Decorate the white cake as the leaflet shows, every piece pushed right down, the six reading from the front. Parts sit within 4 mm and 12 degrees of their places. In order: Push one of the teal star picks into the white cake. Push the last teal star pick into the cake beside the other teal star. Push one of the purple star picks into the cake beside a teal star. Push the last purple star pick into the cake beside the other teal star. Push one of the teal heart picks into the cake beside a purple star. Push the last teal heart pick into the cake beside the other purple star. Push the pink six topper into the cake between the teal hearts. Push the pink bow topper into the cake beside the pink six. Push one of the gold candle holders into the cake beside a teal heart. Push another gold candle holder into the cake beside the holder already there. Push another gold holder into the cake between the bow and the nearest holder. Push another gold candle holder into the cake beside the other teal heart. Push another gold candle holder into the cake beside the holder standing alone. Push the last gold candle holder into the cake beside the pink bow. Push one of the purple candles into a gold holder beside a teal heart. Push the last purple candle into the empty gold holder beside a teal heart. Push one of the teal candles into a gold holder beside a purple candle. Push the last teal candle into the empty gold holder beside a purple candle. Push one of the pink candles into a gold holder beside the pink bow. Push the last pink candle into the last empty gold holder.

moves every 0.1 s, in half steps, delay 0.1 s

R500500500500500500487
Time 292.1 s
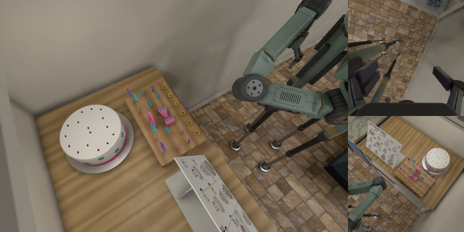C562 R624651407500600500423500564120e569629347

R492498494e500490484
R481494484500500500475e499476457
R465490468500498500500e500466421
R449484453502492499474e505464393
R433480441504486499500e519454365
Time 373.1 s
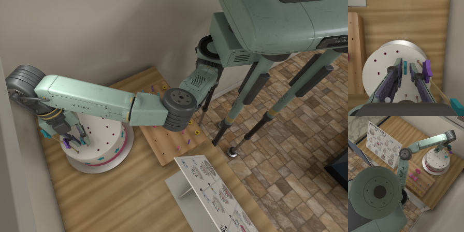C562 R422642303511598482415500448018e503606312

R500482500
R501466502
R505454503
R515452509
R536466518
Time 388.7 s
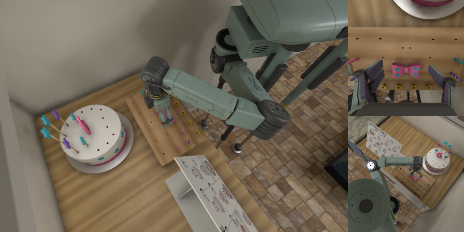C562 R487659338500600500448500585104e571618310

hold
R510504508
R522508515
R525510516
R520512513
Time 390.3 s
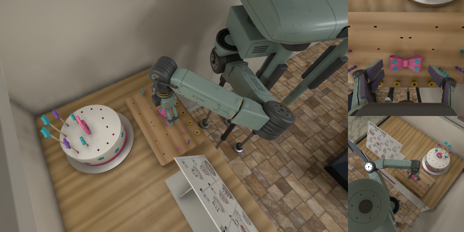C562 R493663342500600500448500585104e576620310

R500528500
R500526500
R500520500
R500512500
R500508500
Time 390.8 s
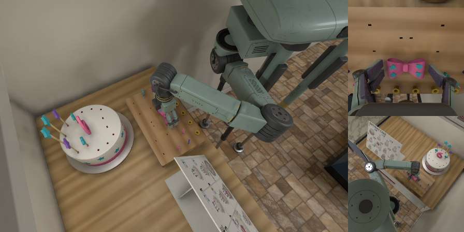C562 R493669342500600500448500585104e576623309

hold
R500502500
R500500500500502500474
hold
R500500500500500500500
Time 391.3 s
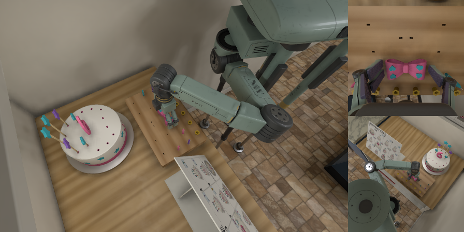C562 R493670342500600500448500586104e576623309

hold
hold
hold
hold
hold
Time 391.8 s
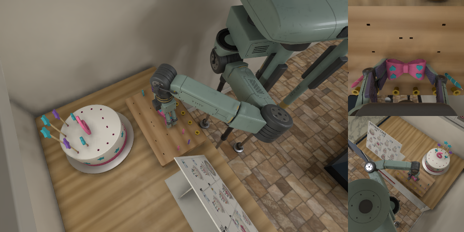C562 R493670342500600500448500586085e576623309

hold
R500500500500500500490
hold
hold
hold
hold
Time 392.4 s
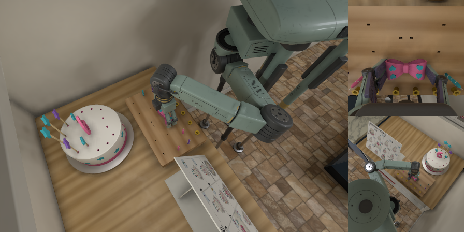C562 R493670342500600500448500586087e576624309

R500488500
R500474500
R500460500
R500448500
R495440497
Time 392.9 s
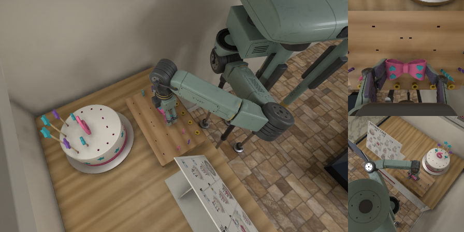C562 R493664342500600500448500586087e576621310

R486438495
R464448491e462464506
R440462485e443464504
R420468477
R406470473
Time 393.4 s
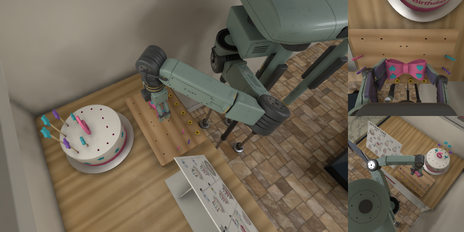C562 R483650339500600500448500586087e568613311

R400470472
R400472472
R400472472
R402472474499498502500
R404476473
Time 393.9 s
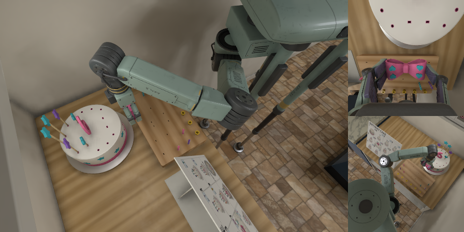C562 R460643333501600501448500586087e544608314

R413482475
R426486478
R440492483
R455498485
R468504490498500501500
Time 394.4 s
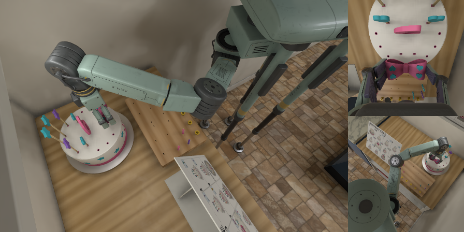C562 R437638327500600501448499585087e524606321

R480506493
R488506495
R493506498
R496504499
hold
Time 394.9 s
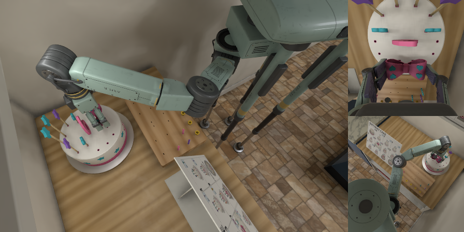C562 R433639325500600500448500585087e519607323

hold
R500500500
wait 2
R502502501
R505504503
R507506504
R505506505
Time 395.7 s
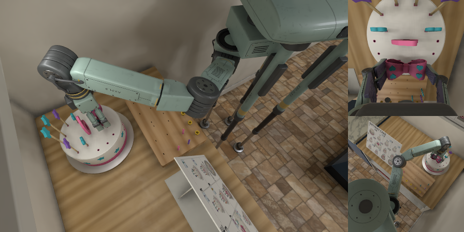C562 R434640326500600500448500585087e519607323

R502508501
R500510500
R499512498
R500510500
R500510500
